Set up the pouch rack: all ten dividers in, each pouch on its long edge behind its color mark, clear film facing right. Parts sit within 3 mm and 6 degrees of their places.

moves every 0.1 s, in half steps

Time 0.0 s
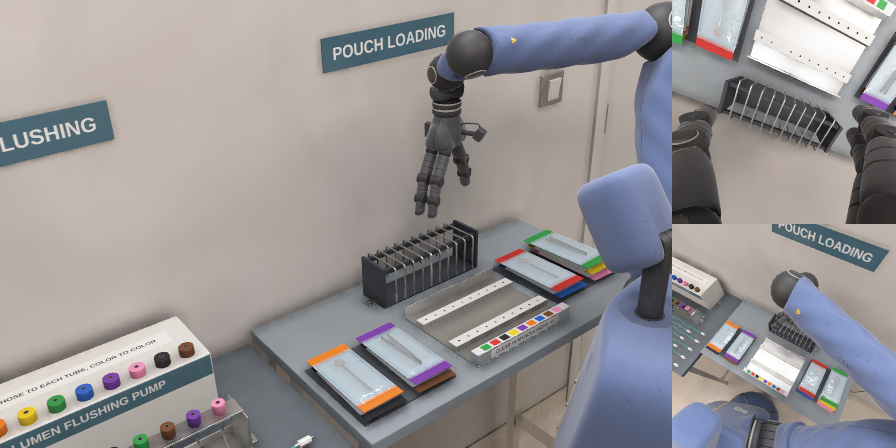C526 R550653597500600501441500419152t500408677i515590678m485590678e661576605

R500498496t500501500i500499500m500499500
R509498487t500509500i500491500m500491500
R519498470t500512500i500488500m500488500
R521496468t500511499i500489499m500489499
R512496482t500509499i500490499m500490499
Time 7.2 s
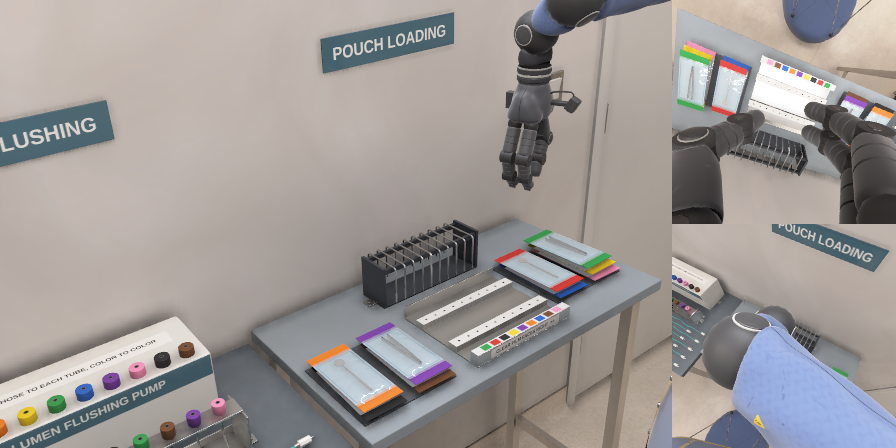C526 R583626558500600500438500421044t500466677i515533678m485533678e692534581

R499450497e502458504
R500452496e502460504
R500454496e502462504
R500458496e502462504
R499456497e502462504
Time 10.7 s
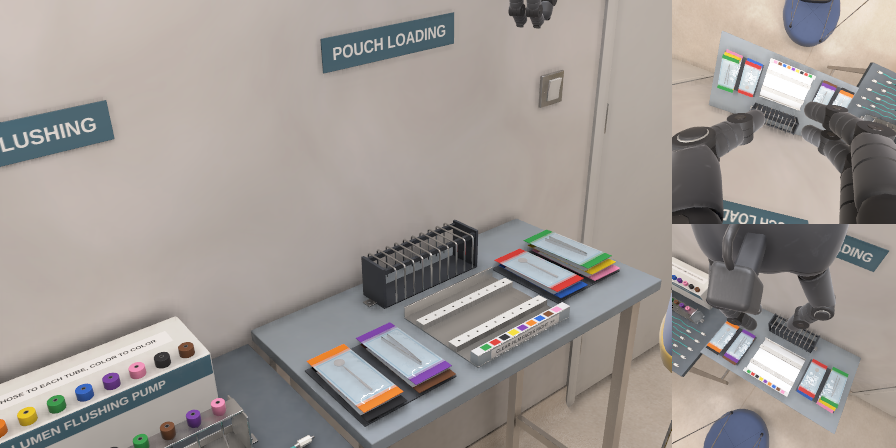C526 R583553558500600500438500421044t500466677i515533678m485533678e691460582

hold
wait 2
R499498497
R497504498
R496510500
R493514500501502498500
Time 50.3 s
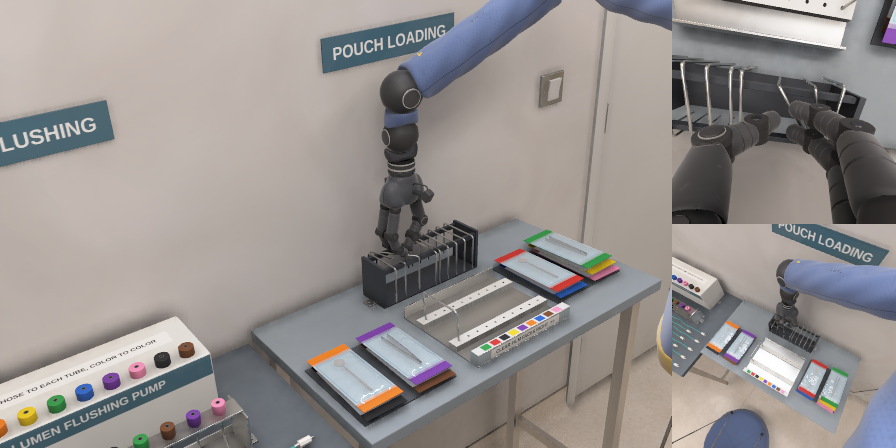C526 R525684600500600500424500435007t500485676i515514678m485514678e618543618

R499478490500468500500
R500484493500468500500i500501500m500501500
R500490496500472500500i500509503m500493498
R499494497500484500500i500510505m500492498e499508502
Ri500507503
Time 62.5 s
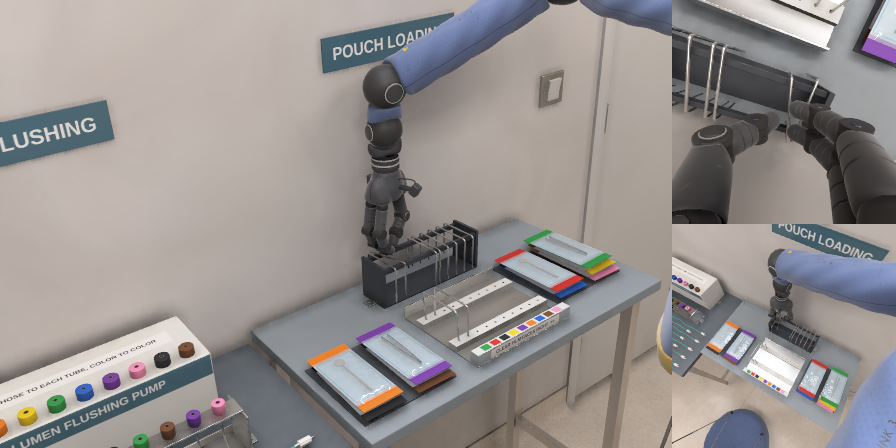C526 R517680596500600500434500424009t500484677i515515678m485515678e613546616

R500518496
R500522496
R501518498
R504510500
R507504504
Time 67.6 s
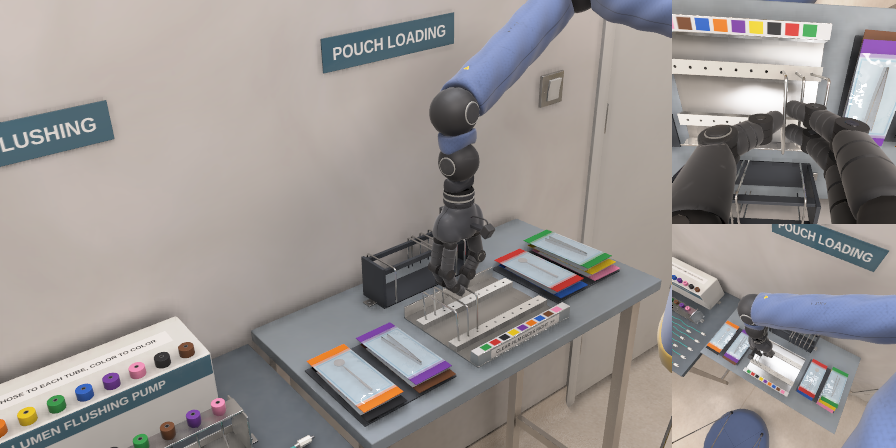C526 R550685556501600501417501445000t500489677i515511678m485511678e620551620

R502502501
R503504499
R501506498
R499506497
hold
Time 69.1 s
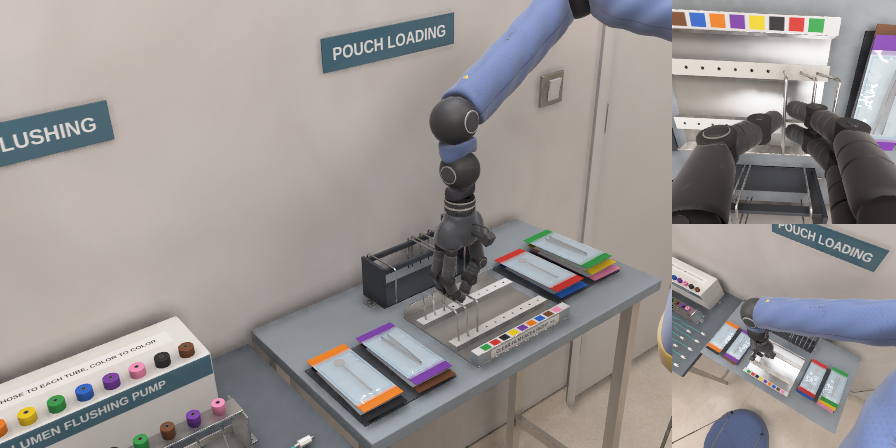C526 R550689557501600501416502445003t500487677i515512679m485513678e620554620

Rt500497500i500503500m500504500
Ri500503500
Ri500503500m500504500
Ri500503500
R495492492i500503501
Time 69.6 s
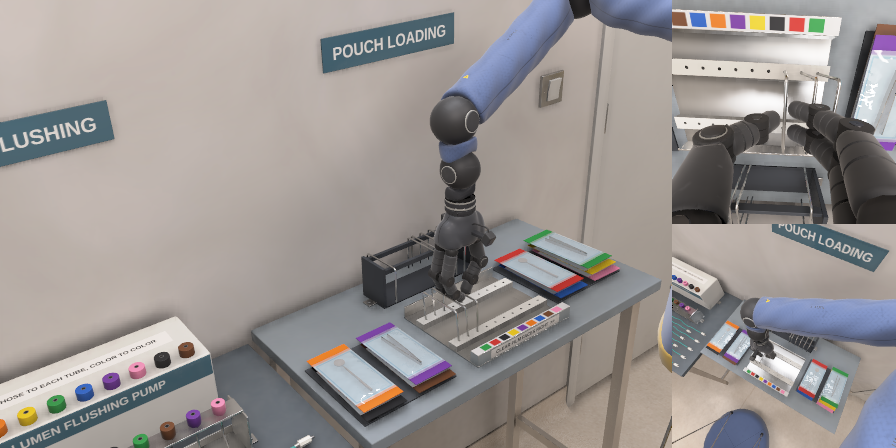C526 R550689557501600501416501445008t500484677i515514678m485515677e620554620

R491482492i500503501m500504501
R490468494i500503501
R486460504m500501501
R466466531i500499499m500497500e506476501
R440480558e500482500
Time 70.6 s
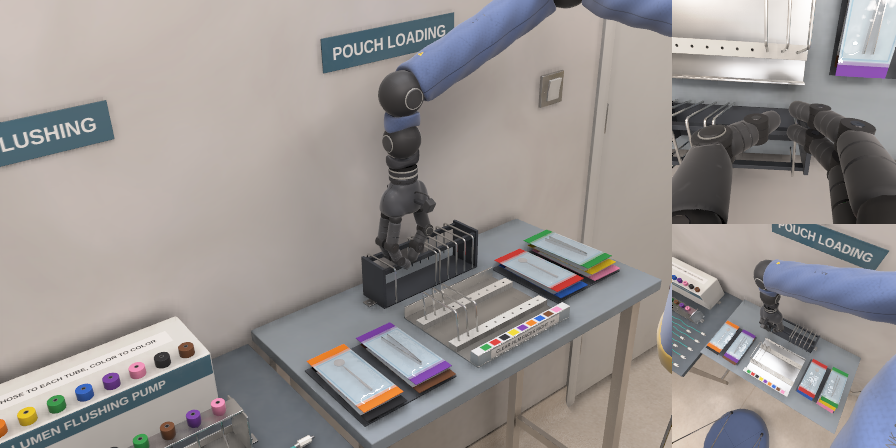C526 R523680582501600500417501444008t500484676i515515678m485515678e615547617

R431492566501498503500e467506485
R447494550e478504489
R465494532
R485496514
hold
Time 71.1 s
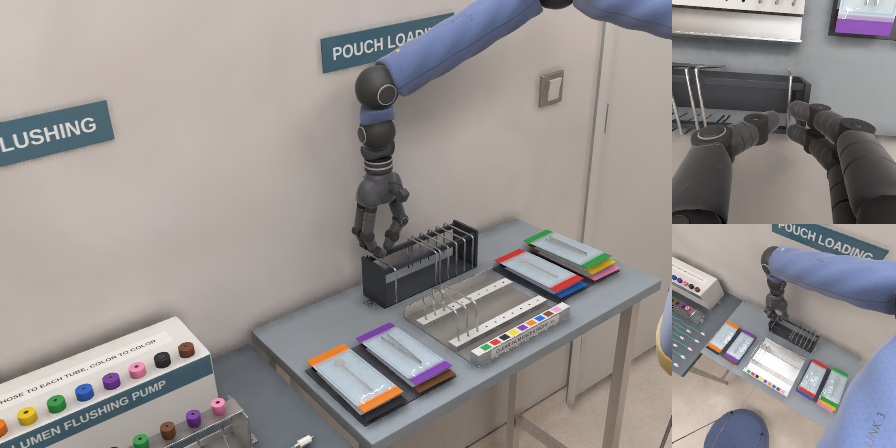C526 R513680592500600500418500443008t500484676i515515678m485515678e609547615

hold
hold
R500512496
R499524497
R501528498
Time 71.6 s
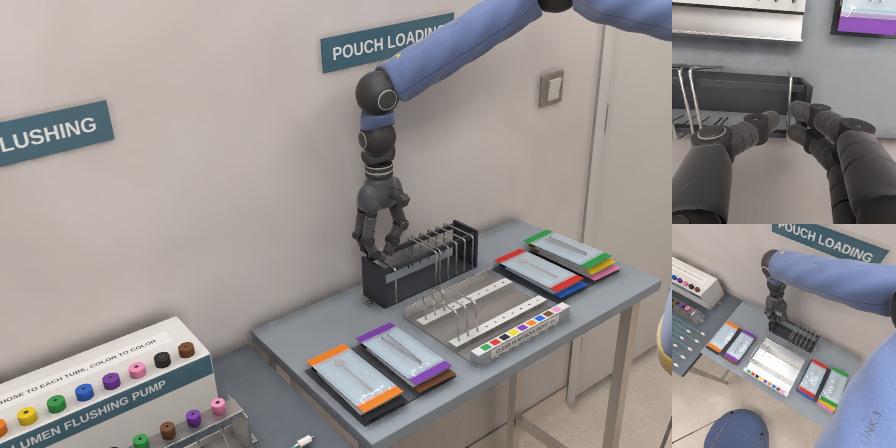C526 R513683592500600500417500444008t500484676i515515678m485515678e609549614

R501520498
R507510500
R514502504
R517500507
R513502505
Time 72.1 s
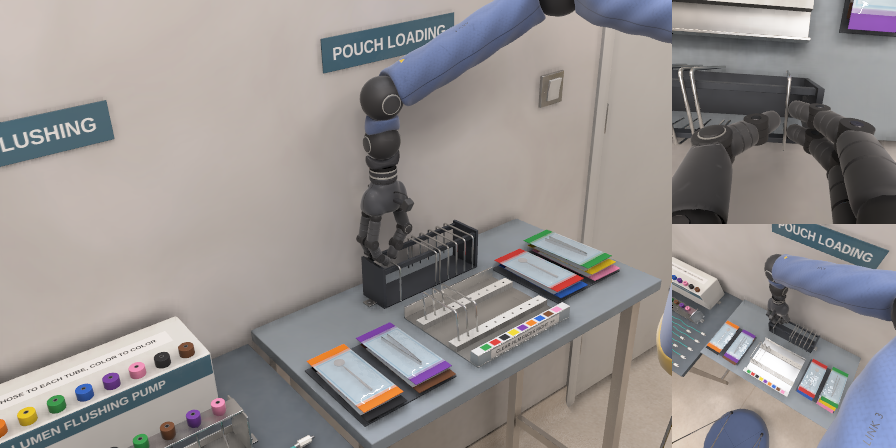C526 R515686593500600500417500443008t500484676i515514678m485514678e610551616

R506506501
R502508497
hold
R499498497
Rt500504500i500496500m500496500
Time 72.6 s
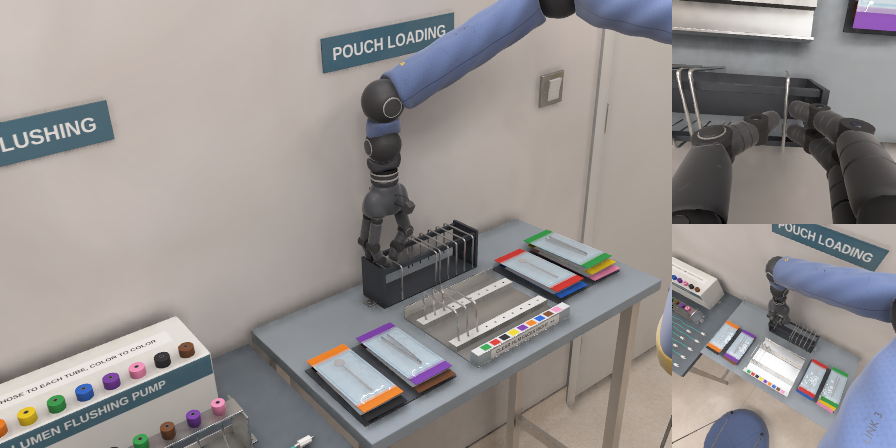C526 R516687594500600500418500443008t500484676i515514678m485514678e611552616

hold
Rt500504500i500495500m500495500
Ri500495500m500495500
Rt500502499i500499499m500499499
Rt500505497i500497498m500497498
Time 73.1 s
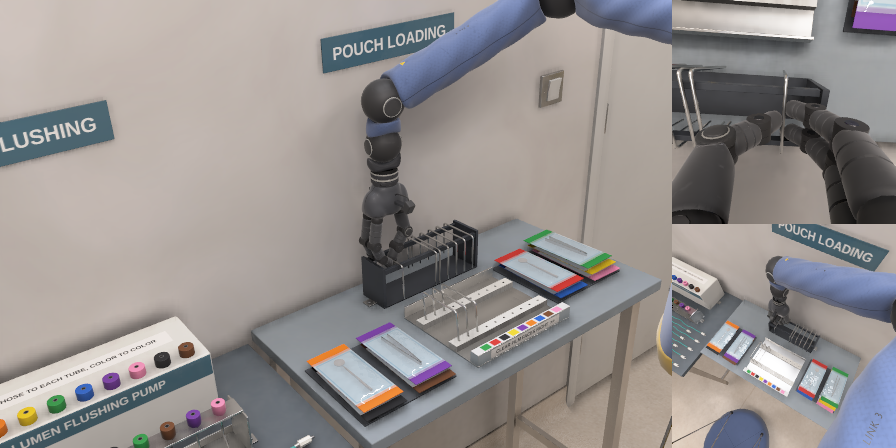C526 R516687594500600500418500443001t500487677i515511678m485511678e611552616

Rt500509496i500495497m500495497
hold
R500494496i500494498m500494498
R500478496
R499458497e504474500
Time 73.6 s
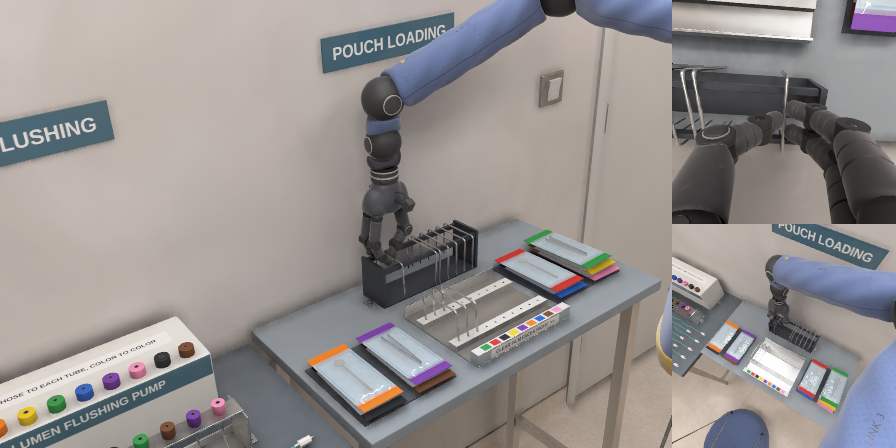C526 R516685594500600500418500443000t500489676i515511678m485511678e611552616

R501432498
R502412497
R503398495
R510400492e519446500
R543432479
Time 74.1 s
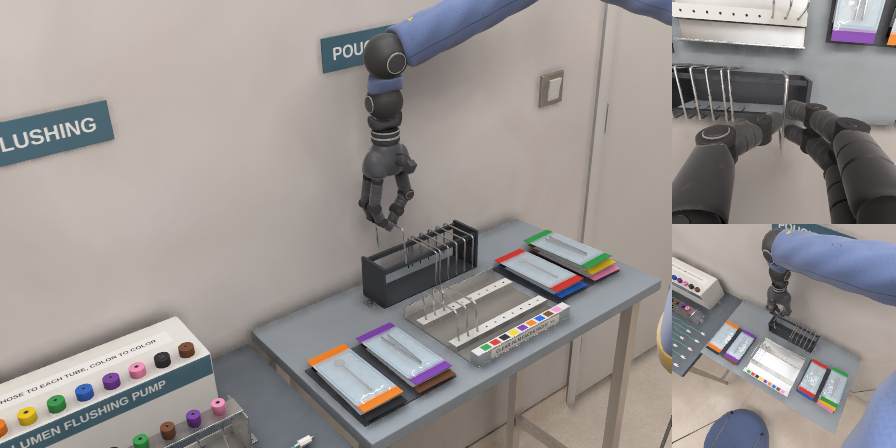C526 R517662593499600500417499443000t500489676i515511678m485511678e616538616

R574472465
R594500456
R594508451e559504521
R586520442e540512515
R575532433e526520511
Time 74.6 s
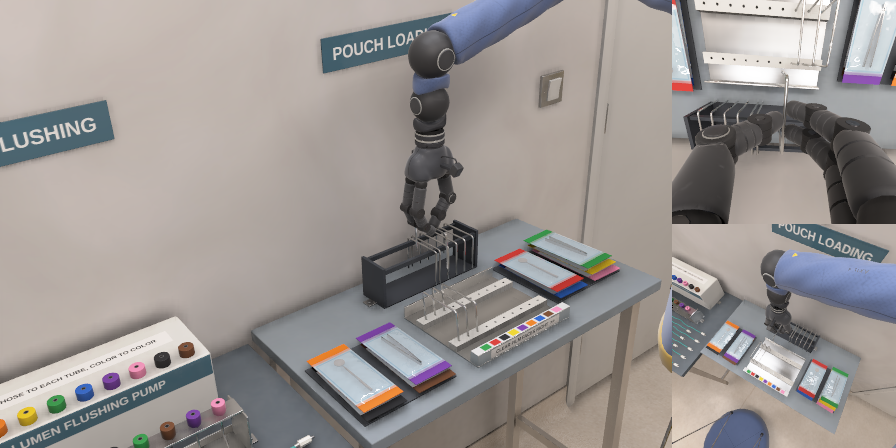C526 R540664580499600501418500443000t500489676i515511678m485511678e631537621

R563546426
R552552424
R546550423
R542548429e484536500
R533542445
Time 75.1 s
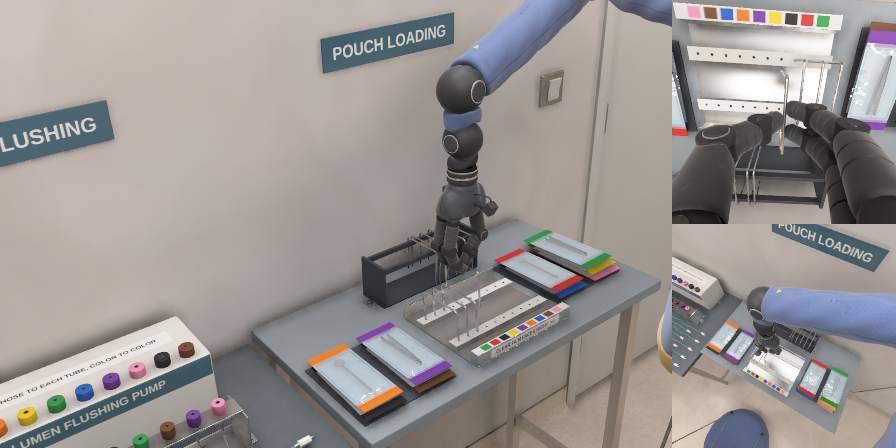C526 R553678562500600500418500443000t500489676i515511678m485511678e629545622

R521534461
R510530476
R504526486
R500514493
hold
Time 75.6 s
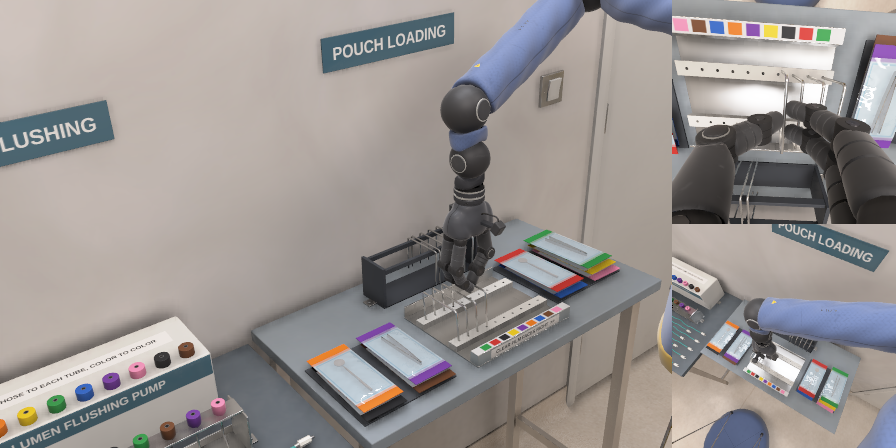C526 R554685558500600500418500443000t500489676i515511678m485511678e626551622

hold
hold
R503498499
R502498504
R501498505
R502498504499500502500
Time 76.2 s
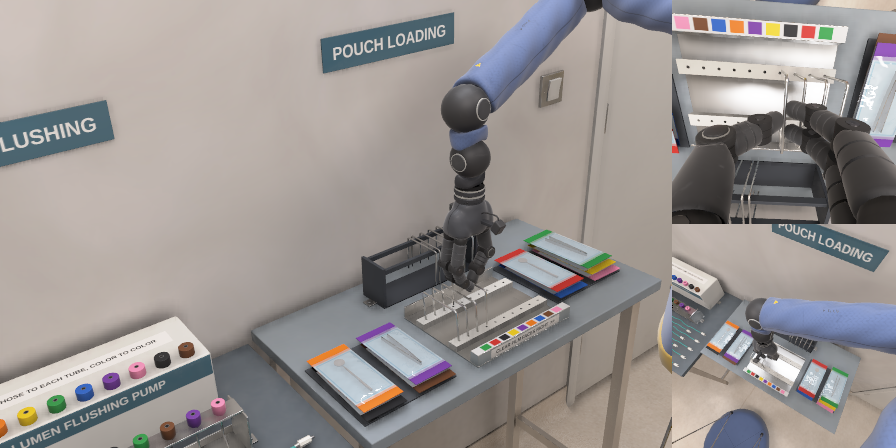C526 R555685559500600500418500443000t500489676i515511678m485511678e628551622

R504498505
R504498505499500502500
R502500504
R502504501
R501508498
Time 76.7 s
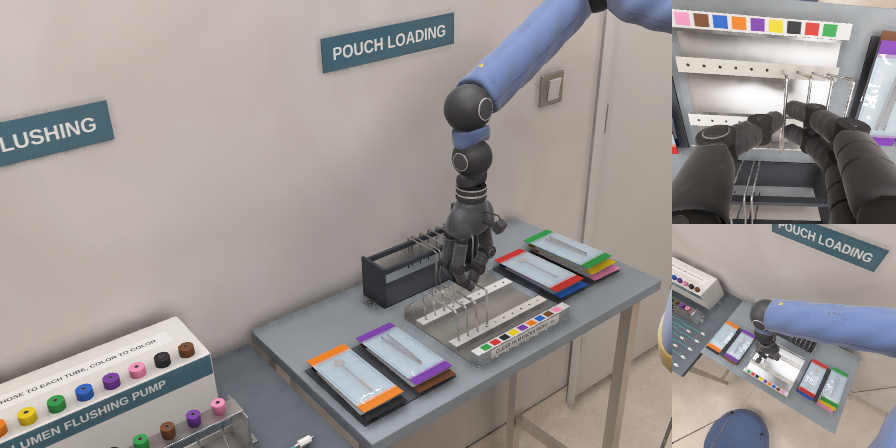C526 R555686560499600499418498443000t500489676i515511678m485511678e630552623

R499508497
R499504497500500500500
hold
R502498497
hold
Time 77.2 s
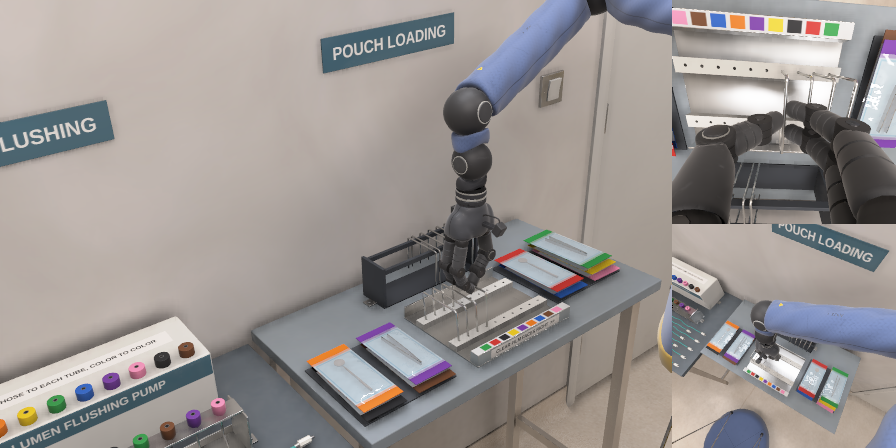C526 R555687560499600499418498443000t500489676i515511678m485511678e630553623

hold
R499502497
R501508498e502502501
R503510499
R503506499t500505498i500495498m500495498
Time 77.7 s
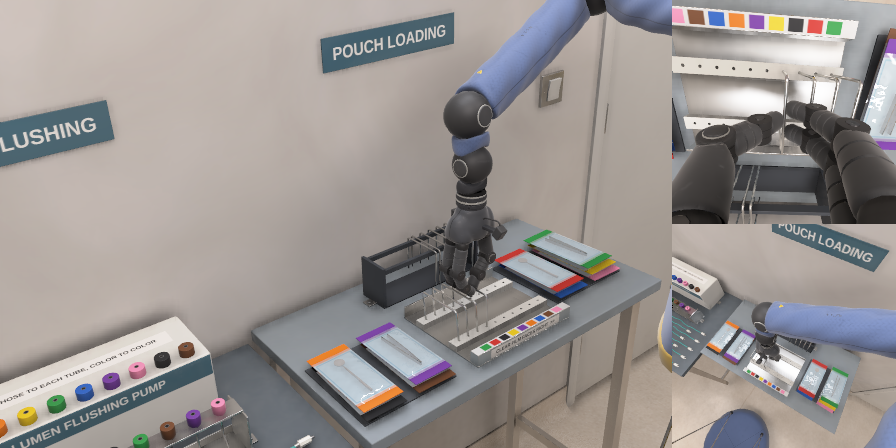C526 R556689560499600499418498443000t500489676i515511678m485511678e630553623

Rt500502499i500498499m500498499
Rt500499500i500501500m500501500
Rt500498500i500502500m500502500
R500498496t500498500i500503500m500503500
Ri500502500m500502500
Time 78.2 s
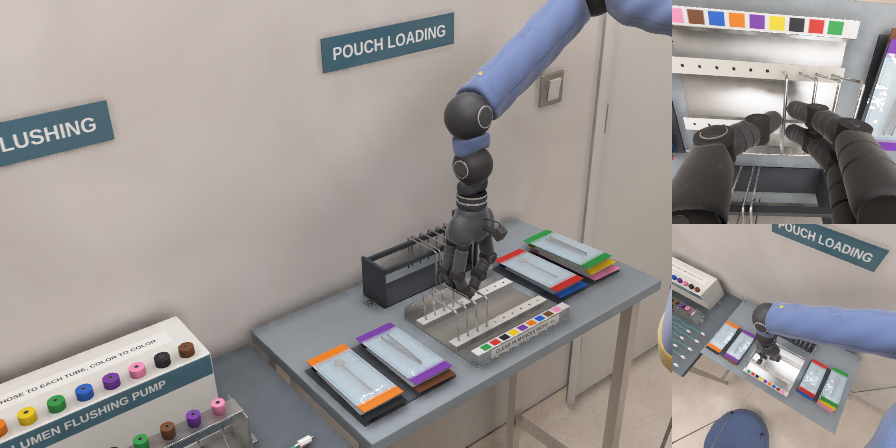C526 R556689560499600499418498443004t500486676i515513678m485513678e630554623

hold
R496490495
R491482492
R491468495
R491460507m500501500
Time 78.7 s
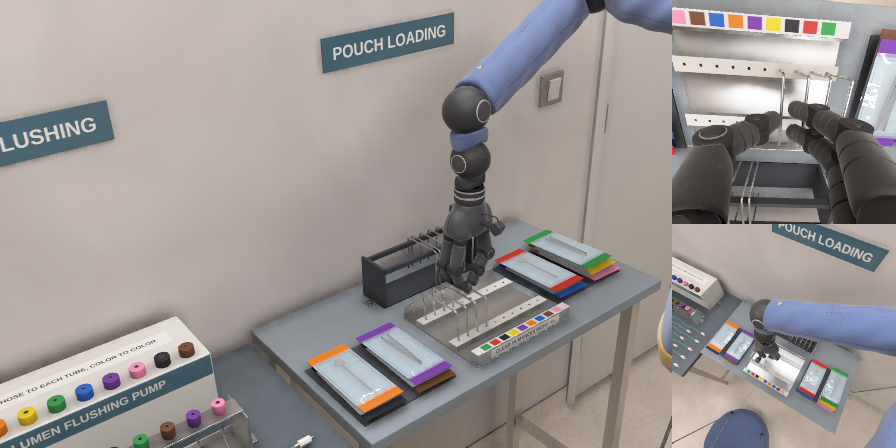C526 R554685560498600499418498443006t500486676i515514678m485514678e629552623

R480466542t500499500i500501500
R467480576e525484505
R459490597501500498500e520488505
R454492601e512492503
R453494602e506494501
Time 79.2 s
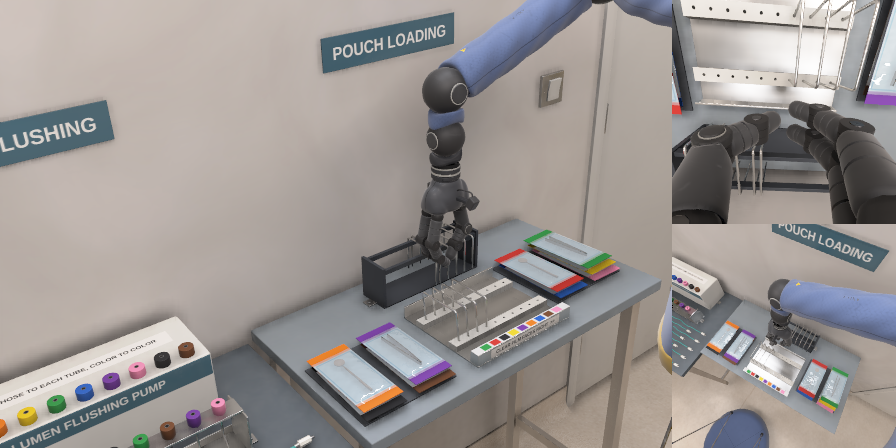C526 R545681582499600499418499443007t500485676i515514678m485514678e634548624

R454494601e500494500
R456490597503500499500
R461492586
R471494564
R482496543
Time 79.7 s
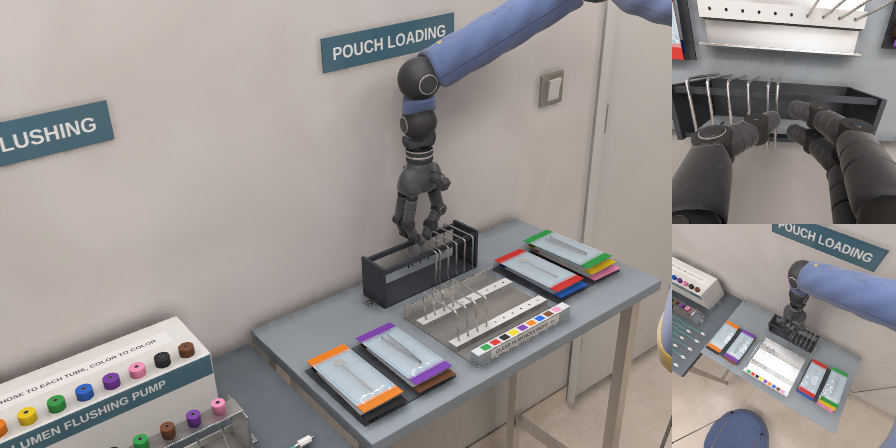C526 R536680605500600499418500443007t500485676i515515678m485514678e632547623

R491496520
hold
hold
hold
R500510496
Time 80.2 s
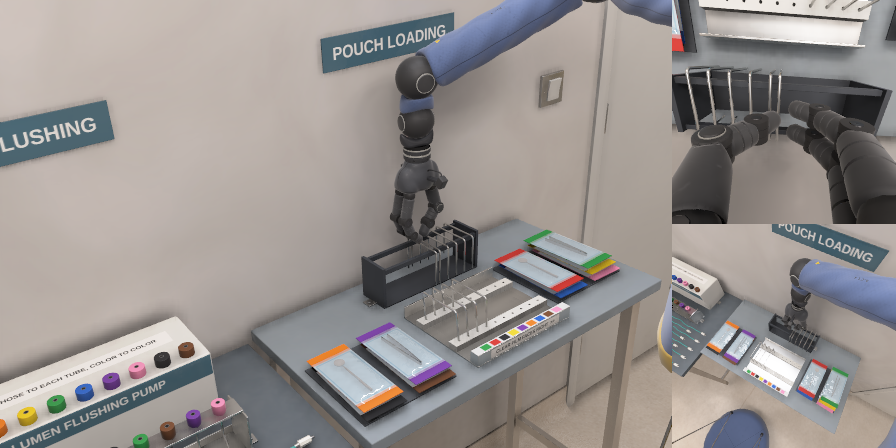C526 R535680607500600500418500443007t500485676i515515678m485514678e632547623

R500522496
R499526497
R499518497
R497508493
R492502490t500499501e484504495
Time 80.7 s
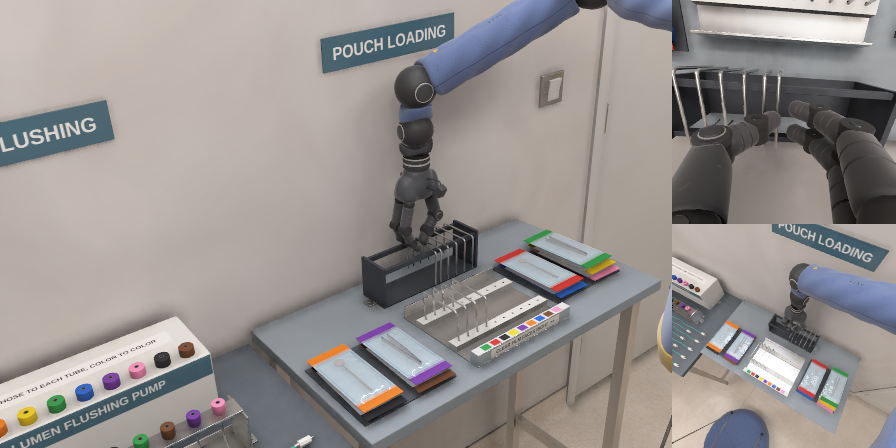C526 R534685606500600500418500443007t500485676i515515678m485514678e630550623

R487504487e484500495
R487506487t500498501e484504495
R493510491e488516497
R499514495e497514501
R502514497t500499501e502514501
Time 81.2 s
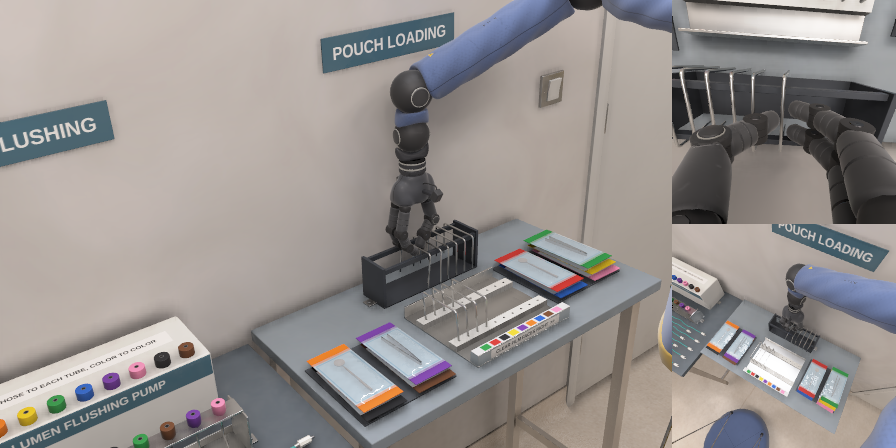C526 R532688605500600500418500443009t500483677i515515678m485514678e627550622

hold
R501492498t500501500
hold
hold
hold
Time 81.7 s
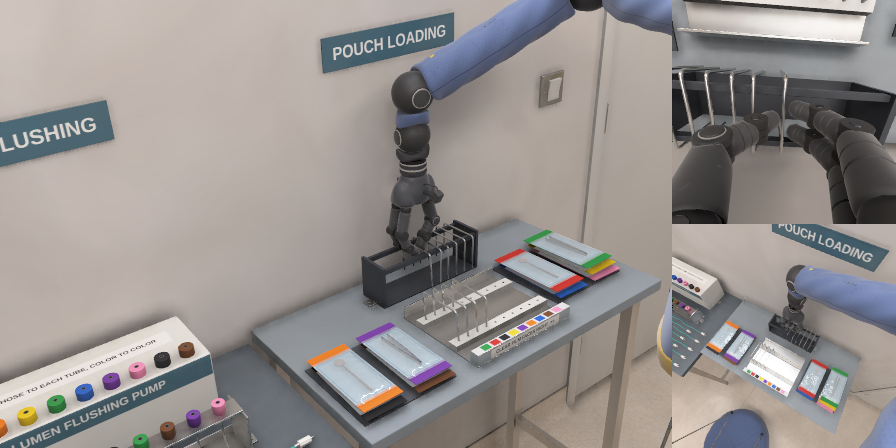C526 R532687605500600500418500443008t500484677i515515678m485514678e627551622

hold
hold
hold
hold
hold
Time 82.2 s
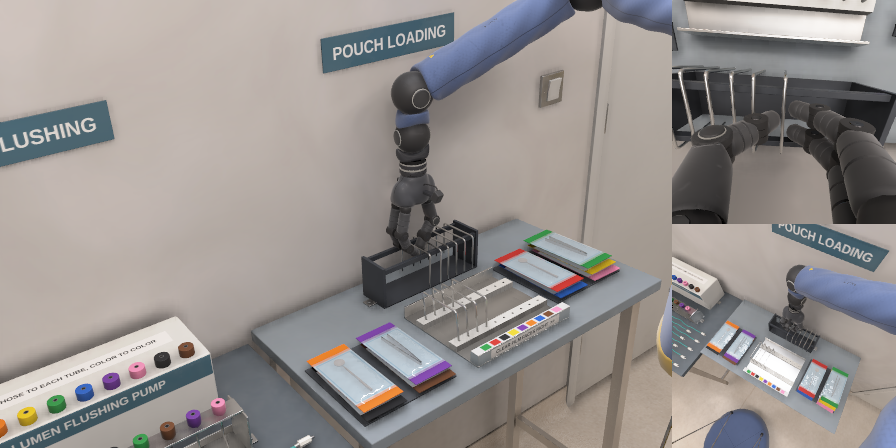C526 R532687605500600500418500443008t500484677i515515678m485514678e627551622

hold
hold
hold
hold
hold
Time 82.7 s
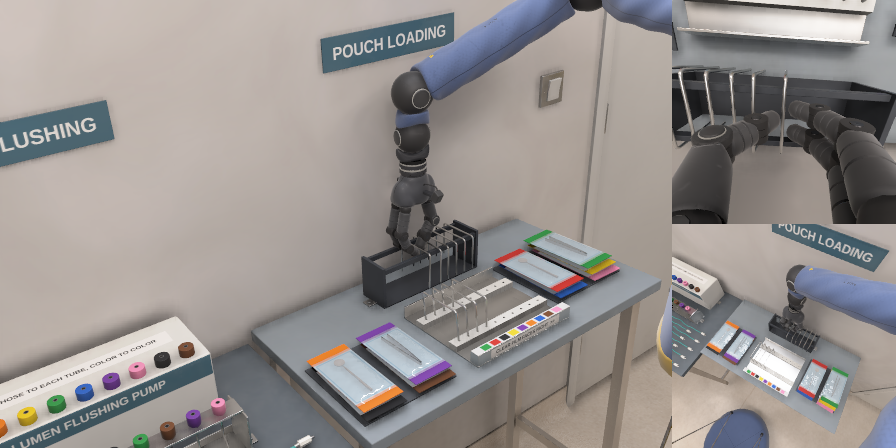C526 R532687605500600500418500443008t500484677i515515678m485514678e627551622

hold
hold
hold
hold
hold
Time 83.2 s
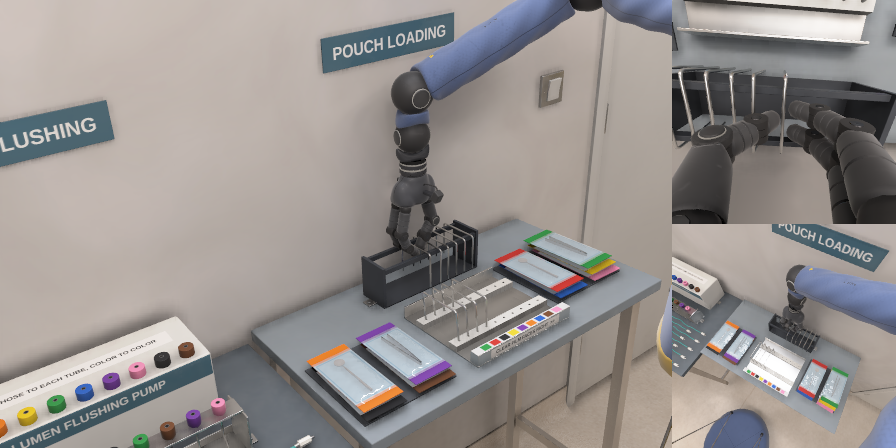C526 R532687605500600500418500443008t500484677i515515678m485514678e627551622

Rt500505500i500496500m500496500
R502498497i500495500m500495500
Rt500505500
Rt500501500i500495500m500498500
Rt500504498i500498499m500498499
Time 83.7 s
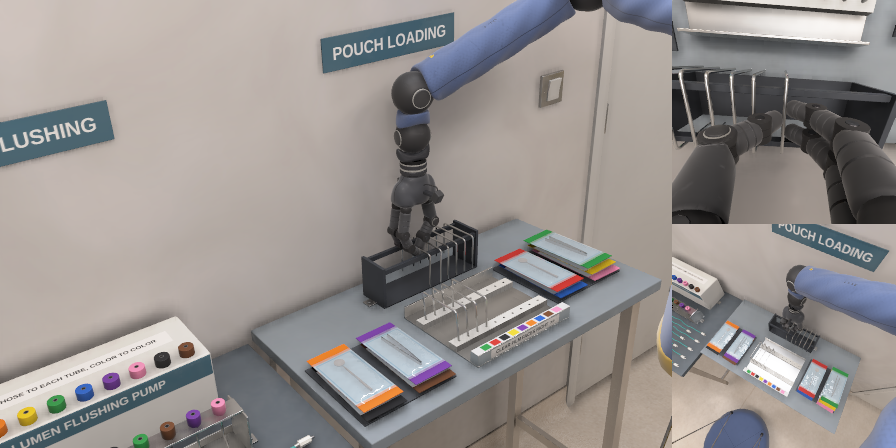C526 R532687605500600500418500443001t500487677i515511679m485511678e628551622

R499498497t500507497i500496498m500496498
R499494497t500510495i500494497m500493497
R499476497t500509496
R501454498t500509496
R501424498i500493497
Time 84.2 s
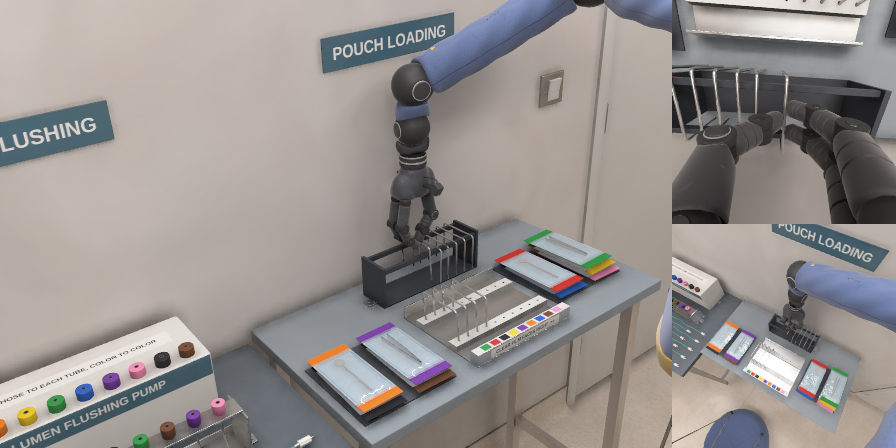C526 R532682605500600500418500443000t500489676i515511678m485511678e629549622

R501402494e517448499
R506394485e518442497
R516404472e520454498
R537442445e530474504
R556486422e526496506
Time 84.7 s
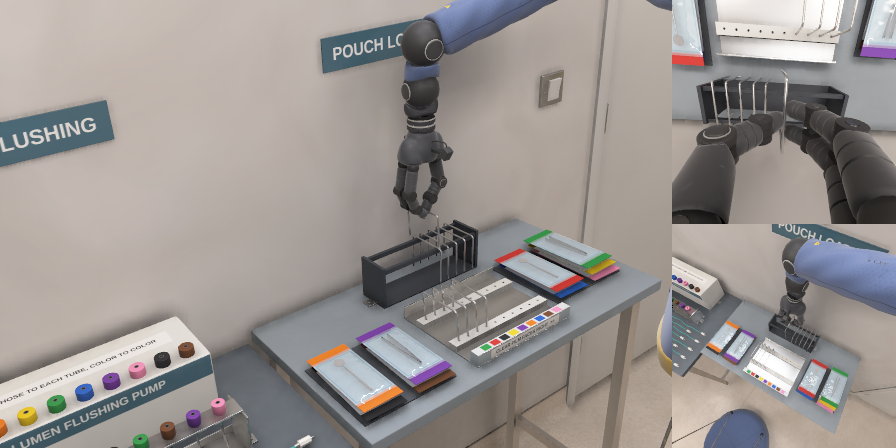C526 R538661597499600500418500443000t500489676i515511678m485511678e636536622

R566514409e521514508
R565526406e517520507
R560542407e506528506
R552550412e495536504
R550554416e491540504
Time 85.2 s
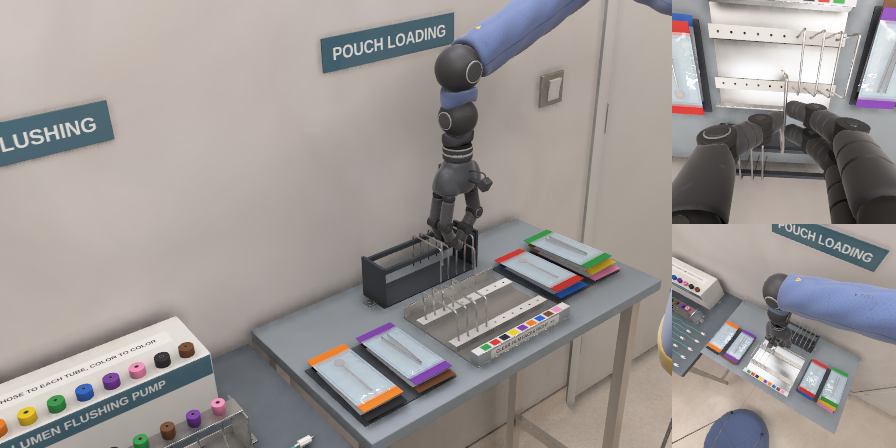C526 R553671574500600500418500443000t500489676i515511678m485511678e638540624

R547556421e487542502
R538548436
R525540454
R512532472
R505528484
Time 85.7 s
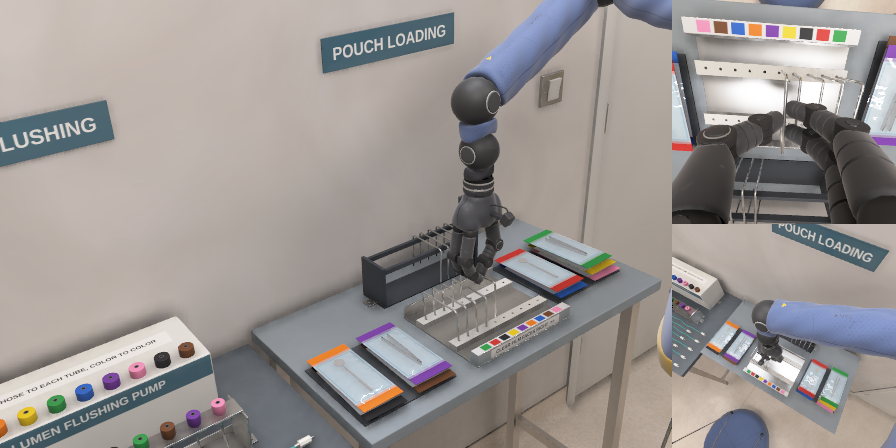C526 R560683562500600500418500443000t500489676i515511678m485511678e634549624

R501516494
R500504496
hold
hold
R501496498
R502498501
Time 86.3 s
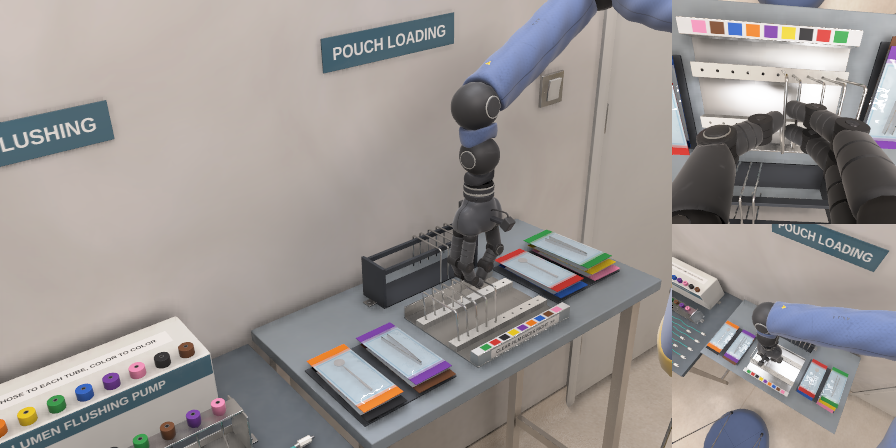C526 R560685561500600500418500443000t500489676i515511678m485511678e634551624

R502498504502502501500
R501498505
R503498507499502502500
R504498505
R504498505
